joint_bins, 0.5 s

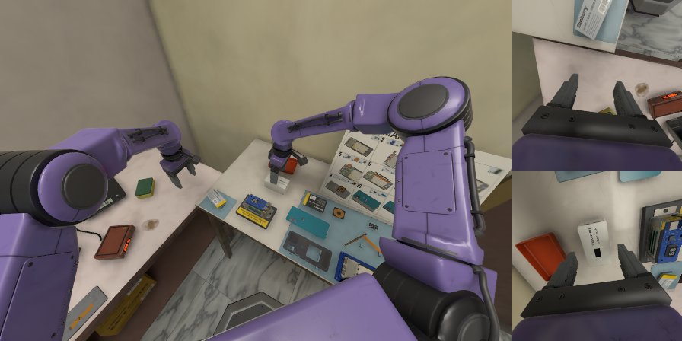R joints 131 29 24 94 -31 -63 4, 539 -258 88, 0 0 -100, -67 74 0, 74. L joints 123 -12 7 63 20 -70 75, 619 108 106, 1 0 -100, -68 74 -1, 65. Torso joints 714. Base. Head -18 48. Camera 125 -25 629, 64 -21 -74, -31 -95 0

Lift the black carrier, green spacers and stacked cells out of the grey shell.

128 128 128 128 128 128 128 201 140 123 187 153 74 139 192 176 129 128 128 128 128 128
